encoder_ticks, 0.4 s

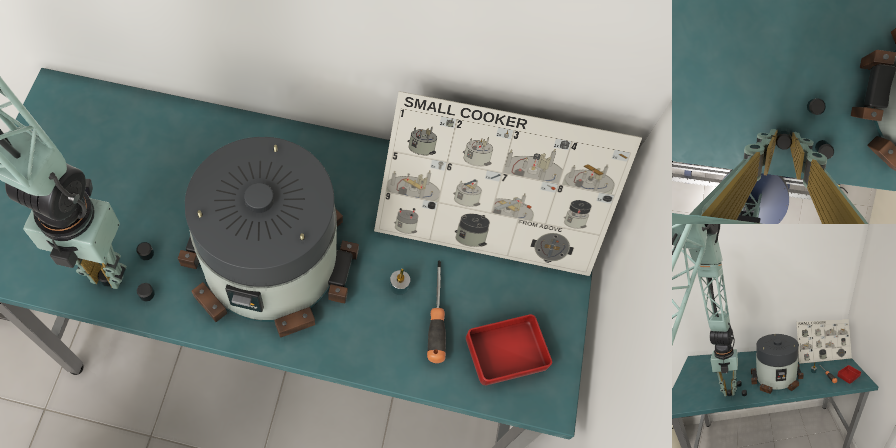R joints 12 48 127 0 5 -12, 610 -128 773, -1 0 -100, 0 -100 0, 29. Torso joints 146. Base. Camera 168 -679 2141, 43 10 -90, 24 -97 0
2190,2593,3496,2047,2110,1906,29,146,0,0,2048

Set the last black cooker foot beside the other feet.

2188,2602,3499,2011,2090,1944,0,146,0,0,2048
